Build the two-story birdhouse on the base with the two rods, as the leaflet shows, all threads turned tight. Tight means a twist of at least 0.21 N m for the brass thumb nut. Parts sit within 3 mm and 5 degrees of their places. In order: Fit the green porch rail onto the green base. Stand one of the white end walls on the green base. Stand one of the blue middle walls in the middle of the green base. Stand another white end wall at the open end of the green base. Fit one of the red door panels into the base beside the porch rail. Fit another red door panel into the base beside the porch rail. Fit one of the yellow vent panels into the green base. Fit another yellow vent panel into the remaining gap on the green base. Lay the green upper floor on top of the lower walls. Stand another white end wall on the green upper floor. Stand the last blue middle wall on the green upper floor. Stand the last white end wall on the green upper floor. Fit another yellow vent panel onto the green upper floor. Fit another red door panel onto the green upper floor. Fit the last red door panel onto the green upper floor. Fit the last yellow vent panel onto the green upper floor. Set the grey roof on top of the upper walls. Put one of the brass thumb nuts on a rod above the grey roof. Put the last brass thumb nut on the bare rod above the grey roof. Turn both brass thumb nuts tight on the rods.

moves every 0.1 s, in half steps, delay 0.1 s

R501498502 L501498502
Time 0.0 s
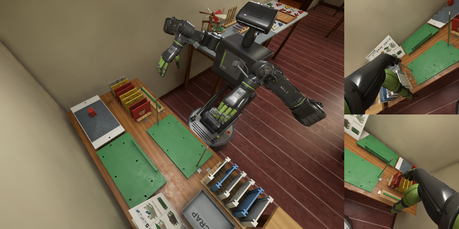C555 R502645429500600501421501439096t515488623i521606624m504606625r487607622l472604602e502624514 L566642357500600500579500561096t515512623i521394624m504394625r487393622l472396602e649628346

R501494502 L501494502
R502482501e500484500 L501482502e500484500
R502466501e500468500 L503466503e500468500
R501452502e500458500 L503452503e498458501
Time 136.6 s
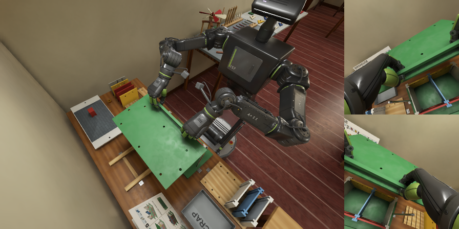C555 R490647366510598484423498436000t515545623i523557626m504550623r490543556l478542551e498630462 L519647330486599510575504566000t515458623i523445625m506451623r490457556l478458551e616624320

Lt497481491i497518492m500503499
L508494498
Rm498491495 Li501520491
Li503520490
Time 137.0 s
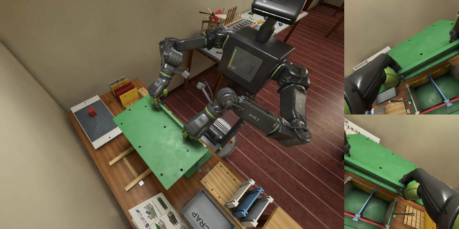C555 R491647366510598484423498436000t517545623i524557626m508550623r490543556l478542551e498629461 L521646329486598511576504565000t514458623i516446625m505451623r490457556l478458551e617624320

hold
Li498517492
R510496508t494518492i496482492 L510496508
R521496517497500503500 L521496517499500502500
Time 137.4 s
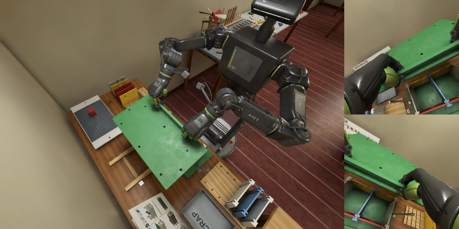C555 R491647366510598484423498436000t517545623i524557626m508550623r490543556l478542551e498629461 L520646329486598511576504565000t515458623i522446625m506451623r490457556l478458551e617624320

R537496532495500505500 L537496532497500505500
R554498548493500506500 L554496548495502505500
R562498556493500506500 L564496555495502505500
R565498559494500508500 L565498559495500505500
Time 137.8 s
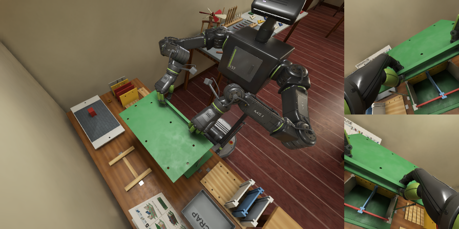C555 R500647373507598481423494436000t517545623i523557625m508550623r490543556l478542551e497631467 L529646337483598508576508565000t515458623i521445625m506451623r490457556l478458551e622626318

R565498559496498507500t493518492m497490494 L565498557495500505500
R565498557495498505500e498500532 L564498555495502505500e530498494
R560500555493500506500e501498527 L562500554495502505500
R555500552495500505500e501500520 L558500549495500505500
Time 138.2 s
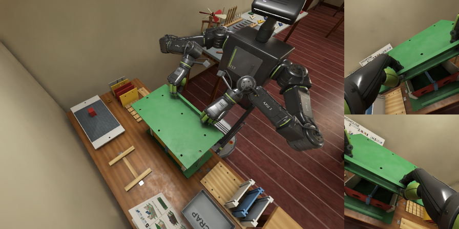C555 R514647385503597478424488436000t516545623i522557625m507550623r490543556l478542551e497632475 L543647349478598504575514565000t515458622i522445625m506451623r490457556l478458551e628627316

R544502542497500505500m498489493e502502514 L546500540t496481492i498518492m500503500
R530504529 L532502527499500502500
R517508516499500502500 L518506514
R508510508 L510510506500502500500
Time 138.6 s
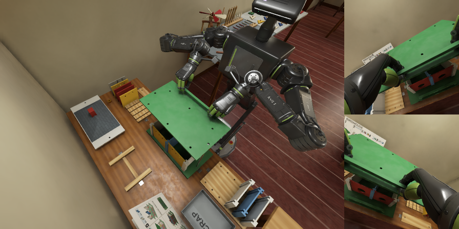C555 R522648393500597476424484437000t516545623i522557625m507550623r490543556l478542551e497633478 L551648357476597502574517565000t515458623i522445625m506451623r490457556l478458551e630626316

R503508503 L505508503
R501506502 L502504501
L502500501
hold
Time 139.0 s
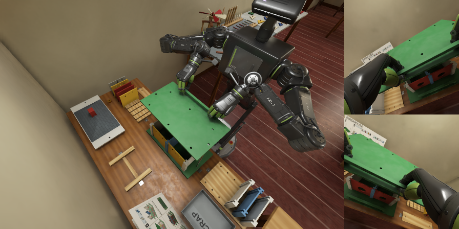C555 R522650393500597476424484437000t516545623i522557625m507551623r490543556l478542551e497634479 L552650357476597502574517565000t515458623i523445625m506451623r490457556l478458551e631628316

hold
hold
Rm498488492
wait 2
R501498504 Lt495481491m500502500
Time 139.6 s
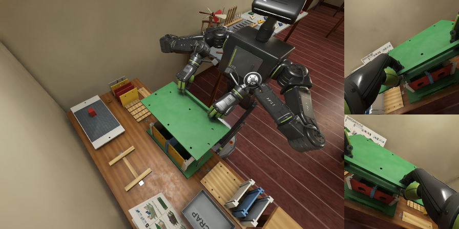C555 R522650393500597476424484437000t515545623i522557626m505550623r490543556l478542551e497634479 L552650357476597502575517564000t515458623i523445625m506451623r490457556l478458551e631628316

R501502502497500503500 L504500499499500502500
R501506502 L504504501
R501506502t496517492m500487492 L504506501499500502500
R501506502499500502500 L504506499
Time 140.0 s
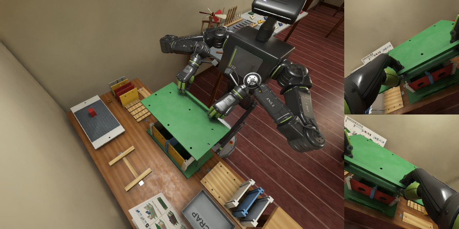C555 R522652393500597475424483437000t515545623i522557625m504550623r490543556l478542551e497635479 L552651357475597501574518565000t515458623i523445625m506451623r490457556l478458551e631629316

R501508502 L504506499
R501508502 L502508501
R501508502 L502508501
R501510502 L502510501
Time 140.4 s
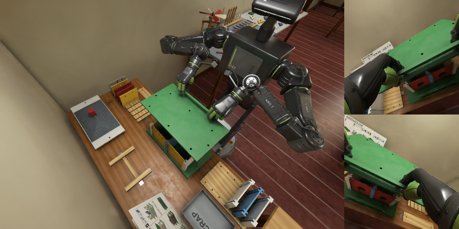C555 R522654393499597475424483437000t516545623i522557625m507550623r490543556l478542551e498636480 L552653357475597501574518565000t515458623i523445625m506451623r490457556l478458551e631630316

R502512501 L502512501
R502512501 L502512501
R501510502 L502508501
R501506502 L502504501
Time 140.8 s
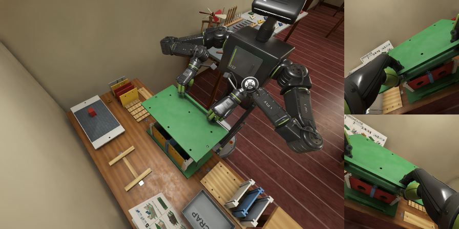C555 R522657393499597475424483437000t516545623i522557625m507550623r490543556l478542551e498638481 L552656357475597501574518565000t515458623i523445625m506451623r490457556l478458551e632632316

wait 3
R503496503
hold
R502498501 L504498501
R502502501 L504502501
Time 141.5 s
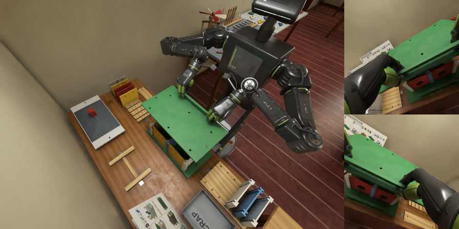C555 R522658393499597475424483437000t516545623i522557625m507550623r490543556l478542551e498639481 L552657357475597501574518565000t515458623i523445625m506451623r490457556l478458551e632633316

R502508501 L502506501
R501510504i498483492m498487491 L502510501
R501514504 L502514501
R501518502 L502516501
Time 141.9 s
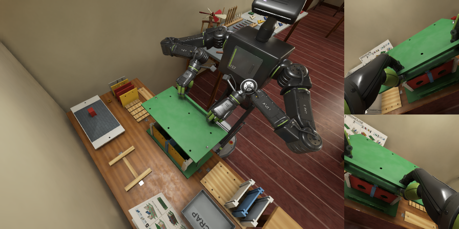C555 R522660393499597475424483437000t516545623i522557625m506550622r490543556l478542551e499640482 L552660357475597501574518565000t515458623i523446625m506451623r490457556l478458551e633634317

R501518502 L502514501
R501512502 L504510501
L504504501
hold
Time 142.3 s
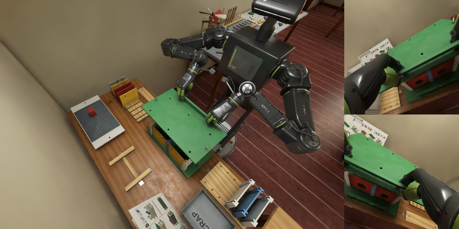C555 R522664393499597475424483437000t516545623i522557625m506550622r490543556l478542551e499642483 L552663357475597501574518565000t515458623i523445625m506451623r490457556l478458551e633636317

R501498504
hold
L502498501
R501500502501498502500 L502500501
R502506501502498499500i498483493m499486490 L504506501502502499500
R503518503500500500500 L504518501
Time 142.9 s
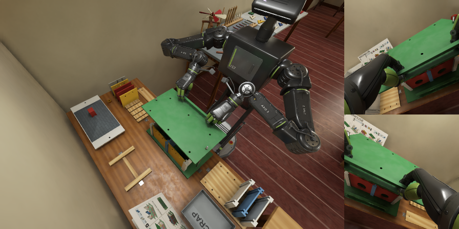C555 R522664393499597475425483437000t516545623i522557625m506550622r490543556l478542551e499642483 L552664357475597501574518565000t515458623i523445625m506451623r490457556l478458551e634637317

R503532503e506514509 L504532501502500499500
R503540503e505514511 L504540501e513518503
R501544504i497484493m499487491 L502544501e513518503
R501542504 L502540501
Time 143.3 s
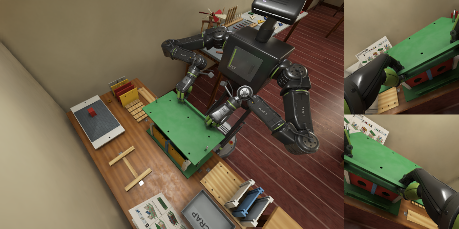C555 R523671393500597476424484437000t516545623i524557625m505549622r490543556l478542551e500645485 L552670357476597502574517565000t514459623i523446625m506451623r490457556l478458551e635640317

R501536504 L502534501
R502526501 L502524501t494480490i497517492m500501500
R502516501i496485494 L502514501
hold
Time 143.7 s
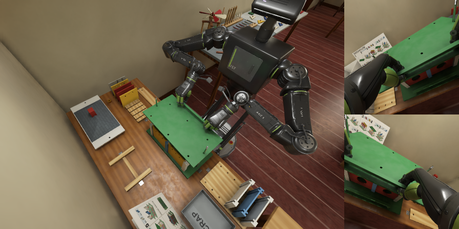C555 R522679393500597476424484437000t516545623i525557625m506550622r490543556l478542551e502648487 L552678357476597502574517565000t514459623i522446625m506451623r490457556l478458551e637644318

Lt495480491i500519491
hold
L504496501
hold
R501500502501500498500 L502498499502500499500
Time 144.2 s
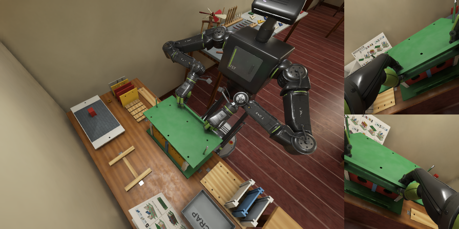C555 R523680393500597475424484437000t517545623i525557625m506550622r490543556l478542551e502649487 L552679357476597502574517565000t513458623i519446625m506451623r490457556l478458551e637644318

R499504502503500495500 L502502499503500497500
R499518502 L502516499503500497500
R501532504 L502532501
R501542504 L502542501
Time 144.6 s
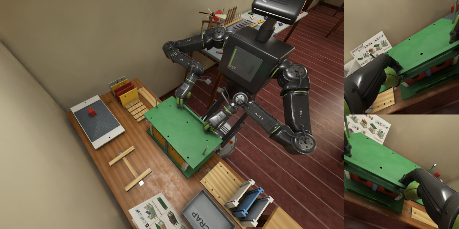C555 R523682393503597477424487437000t517545623i525557625m506550622r490543556l478542551e502649487 L552681357478597504575514565000t513458623i519446625m506451623r490457556l478458551e637645319

R501546504 L502544501e510516506
R501542502 L502540499
R501532502 L504532499
R501522502 L504522499
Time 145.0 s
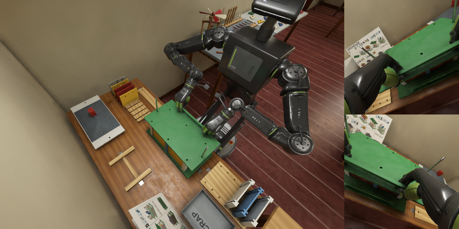C555 R522692393502597477424487437000t516545623i525557625m506550622r490543556l478542551e505653490 L552691357478598504575514565000t513458623i519446625m506451623r490457556l478458551e639649320

R501514502 L502512499
R499508504 L502506499t496480491m500503500
R499504504 L502502499
Ri496484493
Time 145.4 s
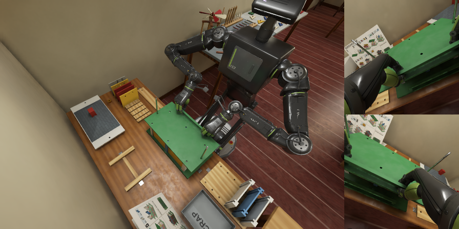C555 R523696393503597477424487437000t517545623i525557625m506550622r490543556l478542551e506655490 L552695357478598504575514565000t513458623i519446625m506451623r490457556l478458551e640651321

hold
hold
R502496501 L502496501
hold
hold
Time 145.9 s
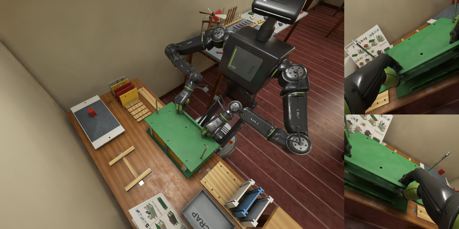C555 R522696393502597477424487437000t517545623i526557625m506550622r490543556l478542551e506655490 L552695357478598503575514565000t513459623i519446625m506451624r490457556l478458551e639651321

hold
Li501518492m500503499
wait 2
Lt497481491i503519491m499508495
R501498502500500500500t496512495i496488495m499491494 L502498501500500500500t498487494i504518492m499505497
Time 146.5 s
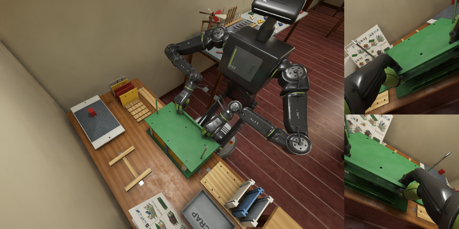C555 R523696393503597477424487437000t517545623i526557625m506550622r490543556l478542551e506655490 L552695357478598504575514565000t512459623i516446625m506451624r490457556l478458551e639651321

Rt499503499i499497499m499498499 L504498499t500497498i501504498m500501499
Rt500498500i500501500m499502500 Lt501503500i499499500m501497501
R499500502501498502500t500495500i501503500m499504500 Lt501505500i499497500m500495501
Rt500493500i501505499m500506500 Lt500507500i499495500m500491501
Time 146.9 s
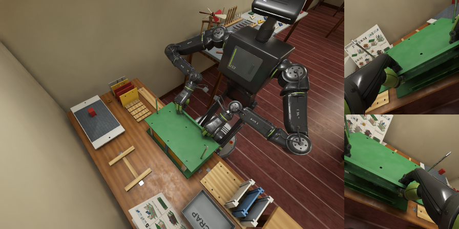C555 R523696393503597477424488437000t517545623i525558626m506551622r490543556l478542551e506655490 L552695357479598504575514565000t513460623i517445625m505451623r490457556l478458551e639651321

Rt498480501i501513499m501518502r500500503l500500503 Lt501517501i501484500m500479501r500500503l500502504
R502498501t497477502i499510500m501518503r500498506l501498505 Lt502516501i503488500m500483501r500502506l500501503
Rt497476502i498506500m500511502r500499504l501497505 Lt502512501i505492500m501489501r500504505l501503504
Rt498489501r500498505l500498504 Lt501502501m501497501r500502505l501501504
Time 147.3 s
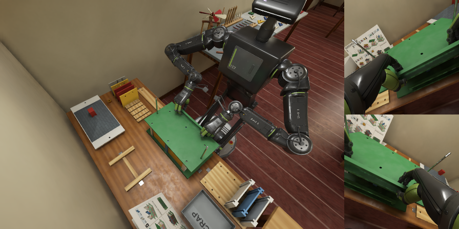C555 R522696394502598478424487436023t516530623i526569625m506567624r490543559l478541554e506655490 L552695357478598504575514565027t514475623i517432625m504432625r490458559l478460554e640651321

Rt500501501i499499500m500500501r500498504l500500503 Li504500501m502500501r500501505l501501504
Rl500500502 Lr500499503
Rt501505500m500500501r500500502l500500502 Li502500500r500500502l500500502
Lt500499500
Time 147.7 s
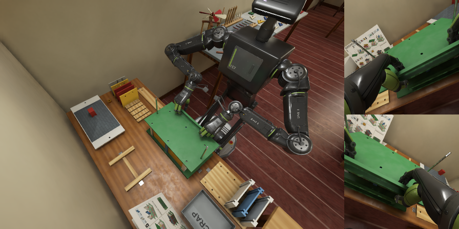C555 R522696394502597478424487436034t515521624i524569625m506569625r490540564l478540558e506655490 L552695357478598504575514565032t515477624i522431626m506430626r490460565l479461558e640651321

R502498501l501500501
Rm500501501 L502496501
hold
R501494502 L502492499
R501482504 L504482499
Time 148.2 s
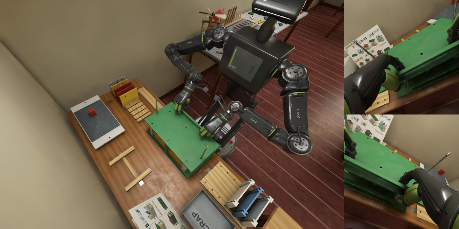C555 R522696394502597478424487436030t515524624i524569625m506569625r490540566l479539559e506655490 L552695357478598504575514565031t515476624i524431625m506430626r490460566l478461560e640651321

R501468504 L506470500
R502460506m500499499 L508460500
R502460508 L508456498500502500500
R498468507502498499500 L505460495502510499500
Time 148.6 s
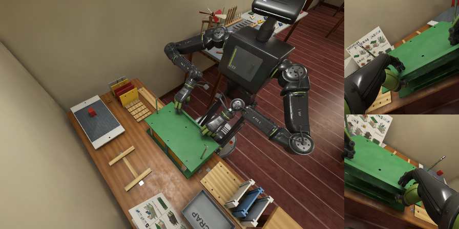C555 R522691394503597478424487436030t515525624i524569625m506570626r490540566l479539559e505653490 L553691357478598504575514565031t515476624i524431625m506430626r490460566l478461560e640649320

R490478509503492497500 L502466493501520498500
R469492523506480490500 L499468488503524497500
R449500540508468483500 L499472488503522497500
R436502556503462481500 L500480494502514499500
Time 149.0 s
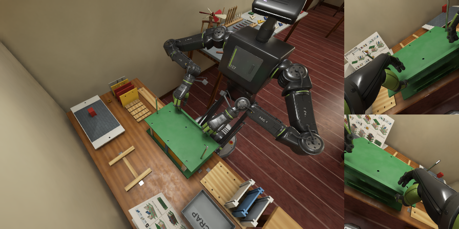C555 R519686397507598481429492430029t515525624i524569625m506569625r490540566l479539559e503647496 L553682355481598508582512556031t515476624i524431625m506430626r490460566l478461560e644642317

R434502563497462482500 L500490500500506500500
R438502564495472487500
R445504558496482491500 L502498499
R460506544498488494500
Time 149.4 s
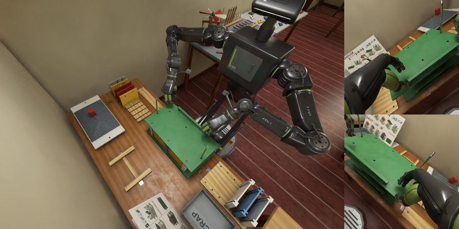C555 R506687410524596485448499414029t515524624i524569625m506569625r490540566l479539559e508635515 L553679354482598509586511550031t515476624i524431625m506430626r490460566l478461560e646640317

R472506528499492496500
R487502514
R496500507501498498500
L502498501
